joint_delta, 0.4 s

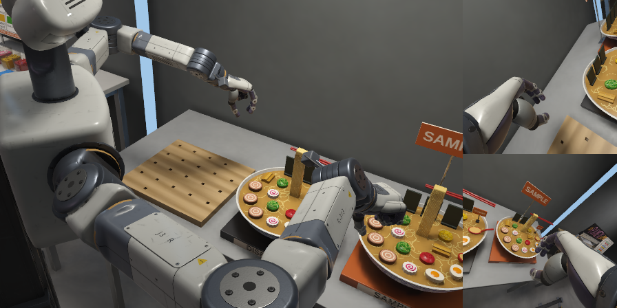R joints 123 72 -124 114 62 -46 51, 580 -328 311, 21 2 -98, 97 9 21, 35, tips 15 22 125, 24 72 125, 7 71 125, -10 40 66, -22 39 60. L joints 98 65 -103 115 49 -56 65, 590 283 262, 18 -1 -98, -98 -1 -18, 27, tips 15 -25 125, 24 -68 126, 7 -68 125, -10 -40 66, -21 -39 60. Torso joints 778. Base. Camera 44 -757 888, 36 74 -56, 91 -42 3

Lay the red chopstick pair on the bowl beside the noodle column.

R500500500499501500498501t500500500i500499500m500500500r500500500l500500500 L462579483487488625401499t500500500i500500500m500500500r500500499l500500500 B500500500
